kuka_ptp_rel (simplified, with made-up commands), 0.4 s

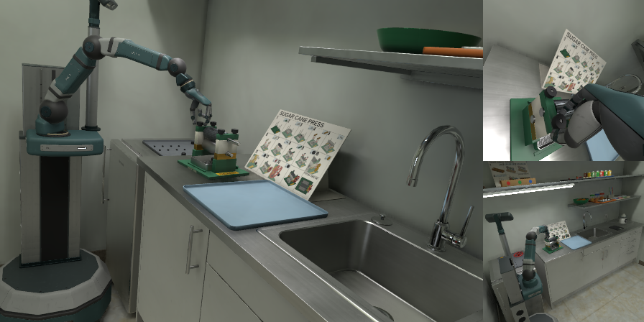R joints -51 27 75 41 0, 457 521 1096, 0 0 -100, 62 78 0, 17, tips 13 23 124, 17 68 125, 7 44 69. Torso joints 571. Base. Camera 1955 -131 1371, -84 49 -25, 47 87 12

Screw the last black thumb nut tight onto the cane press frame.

GRIP(22.4)
SET_thumb({thumb_x 3.5, thumb_y -4.3, thumb_z 0.1})
SET_index({index_x -3.4, index_y 6.7, index_z 0.1})
SET_middle({middle_x -0.5, middle_y 0.0, middle_z 5.1})
